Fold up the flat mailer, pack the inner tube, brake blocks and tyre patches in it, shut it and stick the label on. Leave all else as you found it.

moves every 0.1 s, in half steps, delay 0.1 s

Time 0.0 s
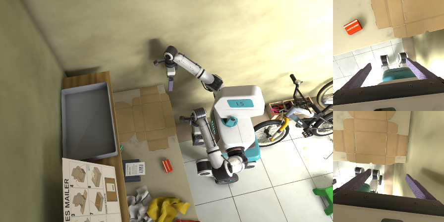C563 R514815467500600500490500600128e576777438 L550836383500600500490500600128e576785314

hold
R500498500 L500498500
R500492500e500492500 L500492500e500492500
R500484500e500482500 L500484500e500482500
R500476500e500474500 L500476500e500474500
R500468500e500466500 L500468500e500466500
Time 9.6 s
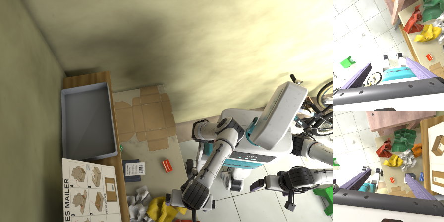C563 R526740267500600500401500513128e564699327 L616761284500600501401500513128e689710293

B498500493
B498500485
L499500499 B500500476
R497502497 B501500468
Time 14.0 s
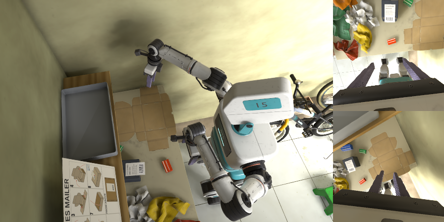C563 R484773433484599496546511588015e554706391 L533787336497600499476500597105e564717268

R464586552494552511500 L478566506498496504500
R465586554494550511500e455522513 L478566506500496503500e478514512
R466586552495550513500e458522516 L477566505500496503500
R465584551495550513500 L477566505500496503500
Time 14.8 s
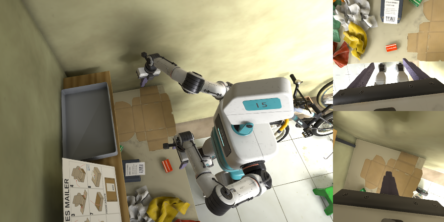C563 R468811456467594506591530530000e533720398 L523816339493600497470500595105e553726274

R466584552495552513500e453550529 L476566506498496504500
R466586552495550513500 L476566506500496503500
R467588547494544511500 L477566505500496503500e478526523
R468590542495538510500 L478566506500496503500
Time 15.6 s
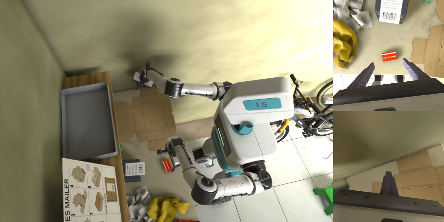C563 R456850474464591520588540475000e515750407 L514845341490599495464501593105e542739285

R494524500e496520504 L496514501
Re499506501
hold
hold
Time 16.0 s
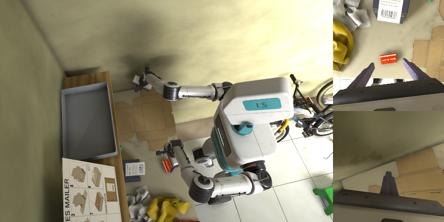C563 R455855474463591520588541475000e514753407 L513848341489599495463500593105e542740285

L499510499500500500489
L499520499
L496534498
L494544500
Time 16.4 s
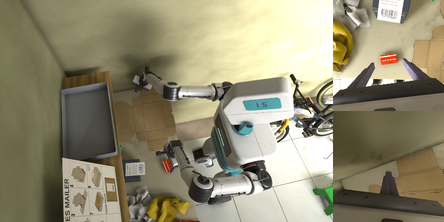C563 R455855474463591520588541476000e514753407 L512851341489599495463500593094e540742286

L494550500
L496550498
L496538498
L497524497
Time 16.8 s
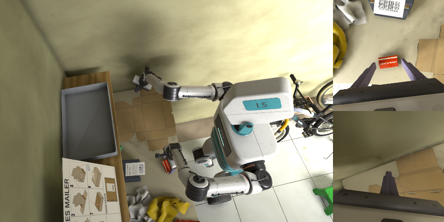C563 R455855474463591520588541476000e514753407 L511862341489599495463500593094e538749288

L497512500e498502507
hold
L500500500
hold
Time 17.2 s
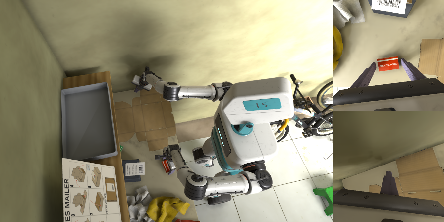C563 R455855474463591520588541476000e514753407 L511864341489599496463500593094e538750289

L500500500500502500497
hold
L500502500e499512490
L500504500500498500497e498518486
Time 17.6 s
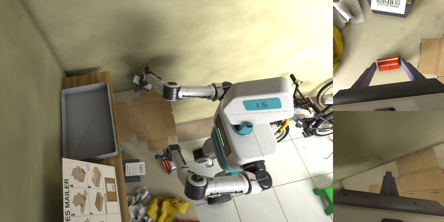C563 R455855474463591520588541476000e514753407 L511864341489599496464500593091e538751288

L500504500e498516489
L497502500500500500497e499508493
hold
L500502500500500500497
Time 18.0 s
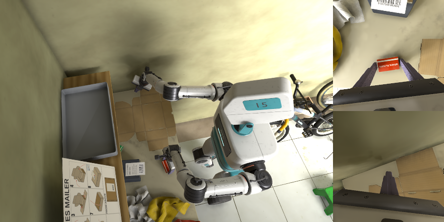C563 R455855474463591520588541476000e514753407 L511865341489599496463500593085e537753287

hold
L500500500500500500497
hold
L500500500500500500497
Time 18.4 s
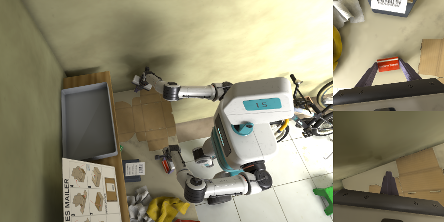C563 R455855474463591520588541476000e514753407 L511865341489599496463500593079e537753287

hold
L500500500500500500497
hold
hold
L500490500
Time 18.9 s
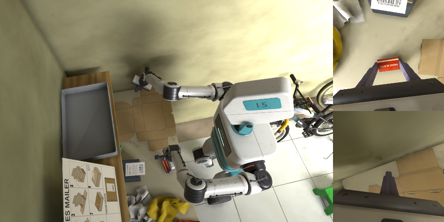C563 R455855474463591520588541476000e514753407 L511865341489599496463500593075e537753287

L499482496500498500500
L490482474500482500500
L480488448500466500500
L472494434500456500500
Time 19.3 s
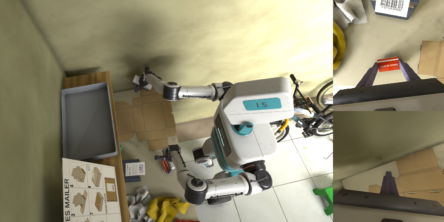C563 R455855474463591520588541476000e514753407 L509862337489599495455500589075e538751282

L472498431500452500500e511514450
L472500431500452500500e511518450
L474502432500454500500e510512461
L479506444499462501500e509518468
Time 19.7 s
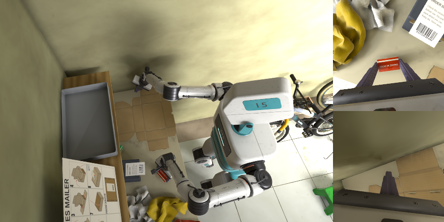C563 R455855474463591520588541476000e514753407 L503861322492599492427500568075e541754272

L484514458499474501500e507530469
L491514478500486500500
L496512493
hold
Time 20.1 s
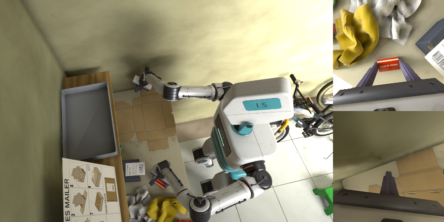C563 R455855474463591520588541476000e514753407 L501864314493599490416500555075e542758268

hold
L501500501
hold
L500500500500500500514
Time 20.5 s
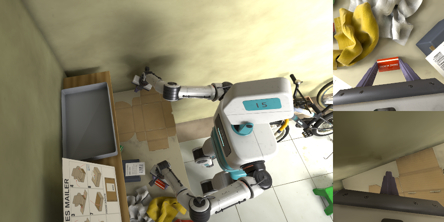C563 R455855474463591520588541476000e514753407 L501865314493599490416500555075e542758269

hold
hold
hold
L500498500
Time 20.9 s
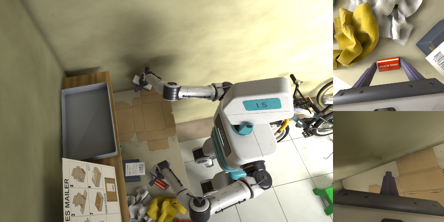C563 R455855474463591520588541476000e514753407 L500865314493599490416500555089e542758269

L500490500
L501480501
L501466501
L501458501
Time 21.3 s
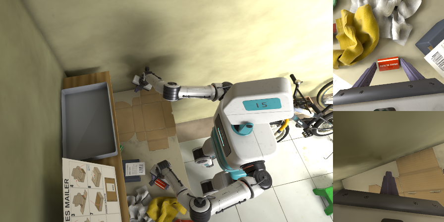C563 R455855474463591520588541476000e514753407 L501862315493599490416500555089e542756268

L500462500
L501474501
L500486500
hold
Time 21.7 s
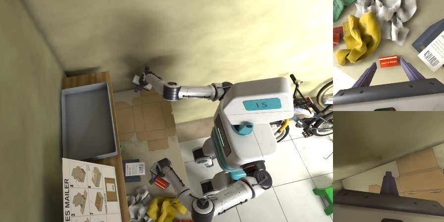C563 R455855474463591520588541476000e514753407 L501854315493599490416500555089e544753267

hold
hold
L492496518506502503460
L483492537511502506460
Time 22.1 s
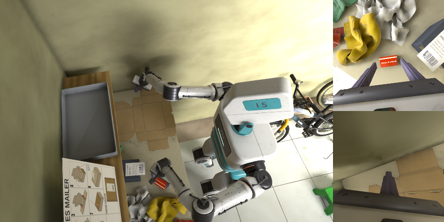C563 R455855474463591520588541476000e514753407 L500854316492599492417498555089e543753267

L471486564519504509460e495500510
L462480583525506513500
L457474593529508514460
L457474596530508516460
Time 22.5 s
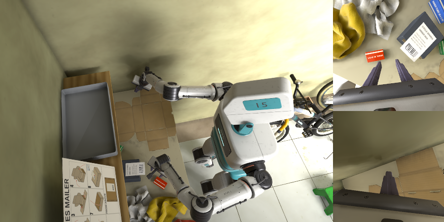C563 R455855474463591520588541476000e514753407 L492850333484598509420482557049e542755269

L459476597530508516460e491518514
L459474597530508516460e491516517
L460472596531508513473e491522517
L457474593531508513500e489526521
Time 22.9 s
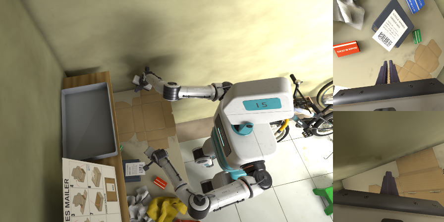C563 R455855474463591520588541476000e514753407 L483844354475592532426461555000e540759273

L457482596530506516500
L459496591528506515500
L467530571519504509500
L475560547511502506500
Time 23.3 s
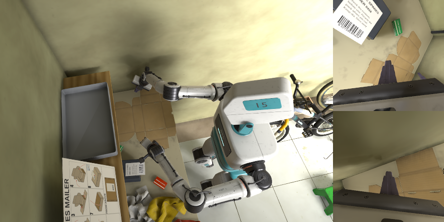C563 R455855474463591520588541476000e514753407 L475844372469581549433445549000e537768280

L485564528
L494548514
L498524504
L500508500
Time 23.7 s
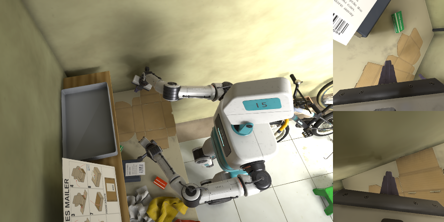C563 R455855474463591520588541476000e514753407 L473854377468580551434443548000e536776285

hold
hold
R500506500 L500506503
R500512500 L498510504
R501520499e497518494 L500518506
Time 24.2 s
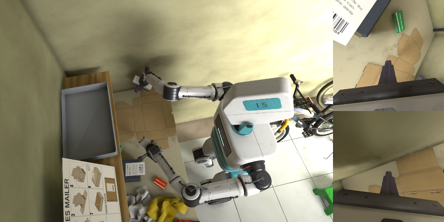C563 R455856474463591520588541476000e514754408 L472856377468580551434443548000e536777285

R503524497e496530487 L500524508
R503528497500502500500e496532490 L501528510500502500500
R501530499 L500528508
R503528500 L498528510
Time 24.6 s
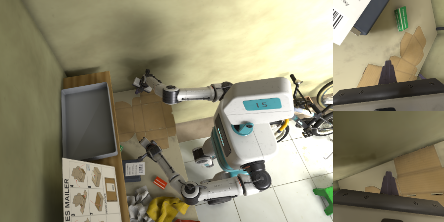C563 R456862474463591520588541475000e513760406 L472861379469580551434443549000e536781288

R506526500 L500526508e499512517
R514516501499504501500e500514492 L503514506500504500500
R525506501500506500500e502514479 L507504502500506500500
R531502501500506500500e504506478 L508502500500506500500
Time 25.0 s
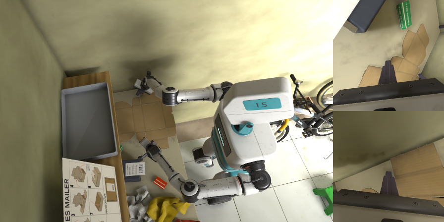C563 R458865474463591521587542473000e513763404 L473864380470580552435443550000e536783290

R535502503500506500500e502498487 L511502501500506500500
R548502505500510500500e503490486 L515502502500510500500
R561504504500514497500e505488482 L521502502500514500500
R571504503500514497500e505490482 L524502503500514497500
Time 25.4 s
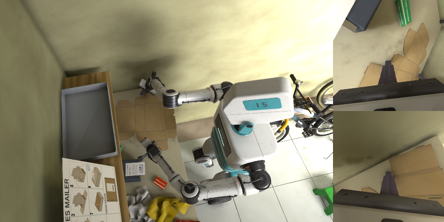C563 R468865475464590524584542467000e514762401 L476864380473580554440442555000e537784288

R575504505499514499500 L525502501500514497500
R576504504499516499500 L528502501500516500500
R578502502499516499500 L530502503500516500500
R578502499500514497500 L531502501499514499500
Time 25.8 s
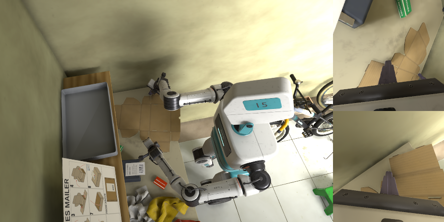C563 R484865475467590527580542457000e515760397 L481864381479579557446442561000e537786285

R572502499500512497500 L534504502499512499500
R570502496500510500500 L535504500500510500500
R565504497499510499500 L535504500500510500500
R552504498500508497500 L528504499499508499500
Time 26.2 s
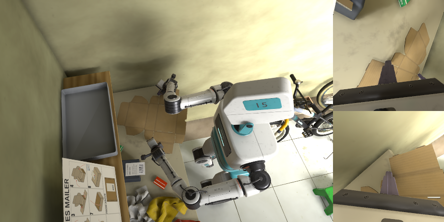C563 R500865475469590530576542451000e516762393 L488864381484579559451442565000e538786282

R534504499 L521504500
R518504499499502499500 L510504499499502499500
hold
hold
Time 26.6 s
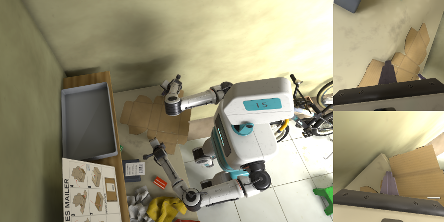C563 R504865475470590531576542450000e517763392 L491864381485580559452442566000e538786281

hold
R497488500 L500488500e497486500
R493472501500500500500e503468503 L500472500e496476496
R470450506502496509500 L518454499504500496500e498470483
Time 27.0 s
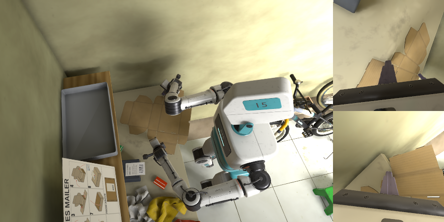C563 R504862475470591530576542449000e517760392 L491862381486580558452443567000e538783281

R447440510506492519500 L547450498508502490500e504472466
R420446513507488529500 L575462499509502486500
R403458518508486536500 L595478497511502482500
R396464519509484540500 L603488498512502481500
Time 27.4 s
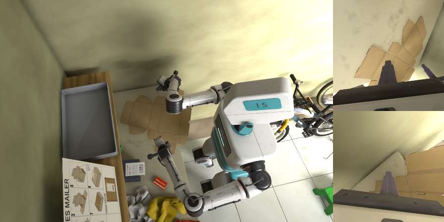C563 R488851478451581531570558458000e517758392 L506854381494577564447443563000e540779272

R396462519511484542500 L605490497514504479500
R396460519512484540500 L605488497512504478500e520512460
R402462517511486539500 L601488498511504479500e519508464
R424470512508488530500 L579490498509502483500e515506472
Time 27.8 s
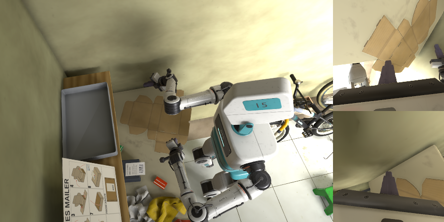C563 R466843481426561530553579470000e515766395 L529851380506571570440446559000e544781263

R449480509506492522500 L552494498506502489500
R474490504502496511500 L527498500503502494500
L508500500
R500500500
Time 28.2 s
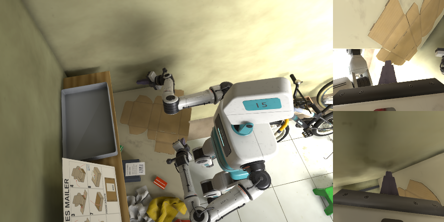C563 R459840482420553528546585474000e515769397 L536850380510568573438447558000e546782261

hold
B499500501
B491500505
B477500512
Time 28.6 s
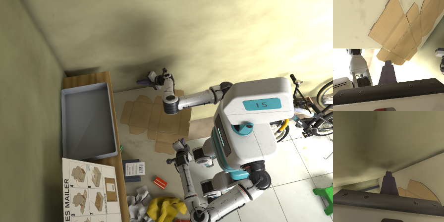C563 R459840482420553528547585474000e516769397 L537850379510568573438447558000e548782261

B462499519
B451499525
R501498499 B446499528
B446499529
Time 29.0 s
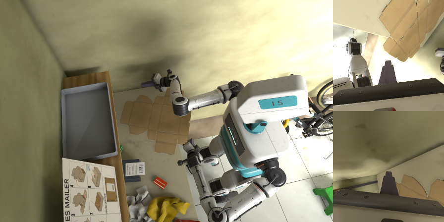C563 R470840475418553522548585478000e533769394 L555850378505568573434447553000e574782261

B452499525
B464499519
R500502503 B479499512
hold
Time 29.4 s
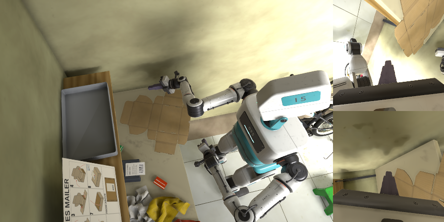C563 R480840470416552517549585481000e547769393 L571850379500568573431447549000e596782262

hold
hold
hold
hold
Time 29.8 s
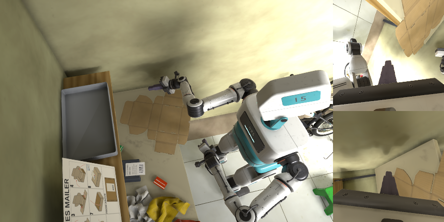C563 R480840470417553517549585481000e546769393 L570850378500568573431447549000e596782262

hold
hold
Le504514499
Le516542494
Le526566493
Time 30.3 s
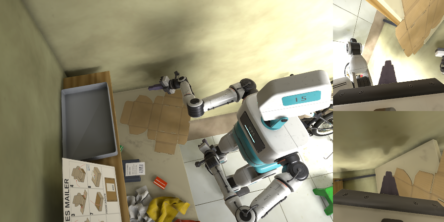C563 R480840470417553517549585481000e547769393 L570850378500568573431447549000e597786261

L500500500e530576497
Le531576504
Le533576510
Le535576517
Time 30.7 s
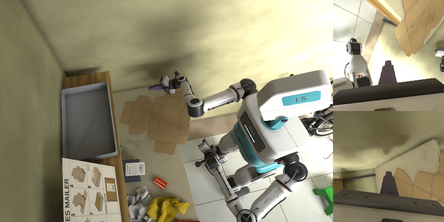C563 R480840470417553517549585481000e547769393 L570850378500568573431447549000e604803262

Le536576524
Le537574529
Le536570537
Le536568543
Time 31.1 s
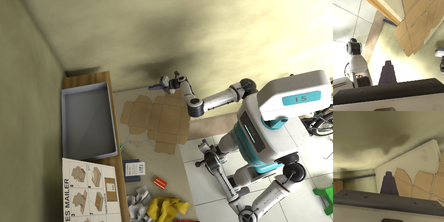C563 R480840470417553517550585481000e547769393 L570850378500568573431447549000e612819269

Le537564550
Le537560556
Le538556563
Le536552570
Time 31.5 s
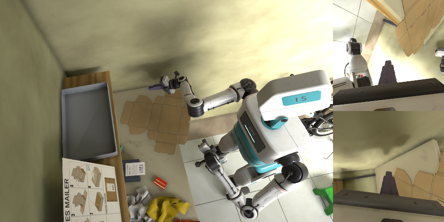C563 R480840470417553517549585481000e547769393 L570850378500568573431447549000e620832281

Le528538558
hold
hold
L499500499
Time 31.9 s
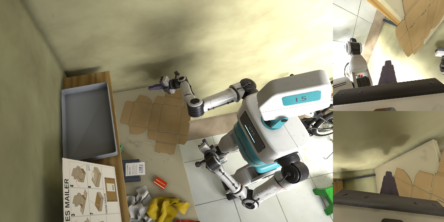C563 R480840470417553517550585481000e547769393 L570850379500568573431447549000e624837288

hold
hold
Re506526486
Re515562472
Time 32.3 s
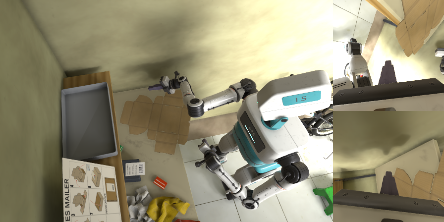C563 R480840470417553517550585481000e547771392 L570850378500568573431447549000e624837288

R500500500e523584471
Re527586476
Re531588483
Re534590490
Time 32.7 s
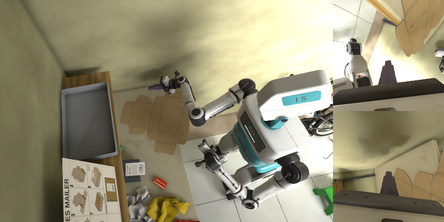C563 R480840470417553517550584481000e553789387 L570850378500568573431447549000e624837288

Re537588499
Re539586505
Re542584513
Re543582520
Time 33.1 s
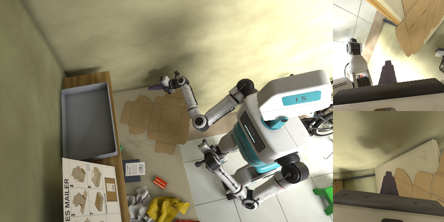C563 R480840470417553517550584481000e561808387 L570850378500568573431447549000e624837288

Re544578528
Re548574535
Re549570542
Re550566549
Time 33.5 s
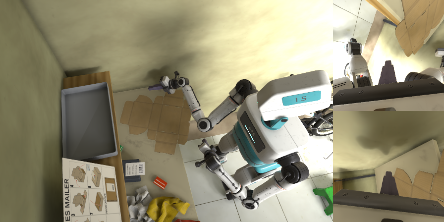C563 R480840470417553517550584481000e571824395 L570850378500568573431447549000e624836288

Re551562556
Re551556562
Re550550570
Re550544576
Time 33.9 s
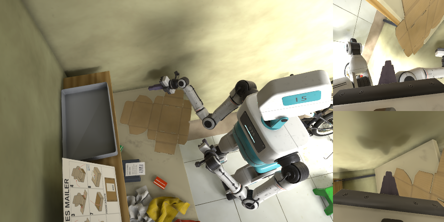C563 R480840470417553517550584481000e582836408 L570850378500568573431447549000e624836288

Re550536582
Re538524566
hold
hold
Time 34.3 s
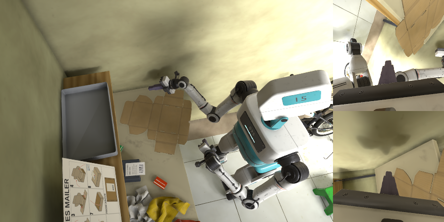C563 R480840470417553517550585481000e589842421 L570850378500568573431447549000e624837288

R510502493499496501540 L507502493503496492540
R525504486497492503540 L515504484508490479500
R542508478496486504540 L524504473514484465500
R554510470493482504540 L531506466519478456500
